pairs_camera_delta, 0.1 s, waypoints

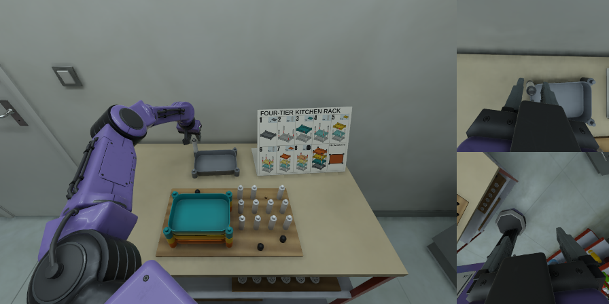R 556 259 104, 0 72 69, 79 42 -44, 94. L -162 -71 963, 7 39 92, 99 11 -12, 38. Base. Head 38 44. Camera 734, 0 -72 -69

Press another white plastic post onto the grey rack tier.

R: position x=+0 y=+0 z=-1 rotation rx=+0.1 ry=+0.0 rz=+0.0 | L: position x=+19 y=-37 z=-50 rotation rx=+0.3 ry=+0.1 rz=+0.0 | base forward=+1 left=+0 turn_left=+0.1 | head pan=-0.2 tilt=+0.0
